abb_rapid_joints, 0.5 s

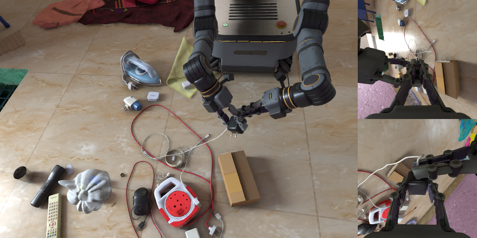R joints 40 -6 73 28 -93 35, 653 -50 242, 26 54 -80, 35 71 60, 45. L joints 49 -9 54 43 -99 17, 614 -29 257, -8 -74 -67, -7 67 -74, 6. Torso joints 16. Camera 1070 -85 915, -52 -19 -83, -17 98 -12
T_ROB_R: MoveAbsJ [39.9,-5.8,72.7,27.6,-92.6,35.3], vmax, fine, tool0;
T_ROB_R: g_MoveTo 44.7;
T_ROB_L: MoveAbsJ [49.0,-8.6,54.0,43.3,-99.3,17.4], vmax, fine, tool0;
T_ROB_L: g_MoveTo 6.2;
Set_torso [15.6];

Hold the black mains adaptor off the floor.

T_ROB_R: MoveAbsJ [39.8,-5.8,73.1,27.9,-93.3,35.5], vmax, fine, tool0;
T_ROB_R: g_MoveTo 35.6;
T_ROB_L: MoveAbsJ [46.7,-8.8,58.2,43.0,-100.2,18.6], vmax, fine, tool0;
T_ROB_L: g_MoveTo 0.0;
